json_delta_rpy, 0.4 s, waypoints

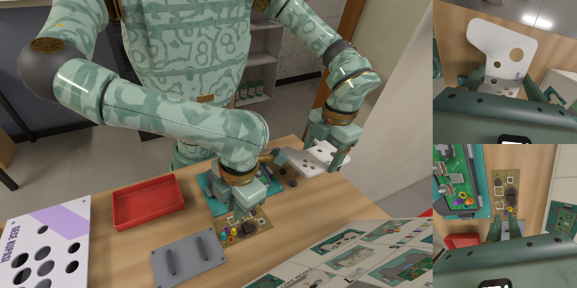R 510 -70 896, 0 0 -100, 98 19 0, 15. L 467 201 915, 0 0 -100, 100 0 0, 79. Base. Camera 730 -198 1302, -71 28 -65, 39 92 -2

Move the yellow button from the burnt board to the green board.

{"right": {"position": {"x": 15.6, "y": -3.8, "z": -22.6}, "rotation": {"roll": 0.5, "pitch": 0.1, "yaw": -11.2}}, "left": {"position": {"x": -0.1, "y": 0.0, "z": 0.2}, "rotation": {"roll": 0.0, "pitch": -0.1, "yaw": 0.0}, "grip": 0.63}}
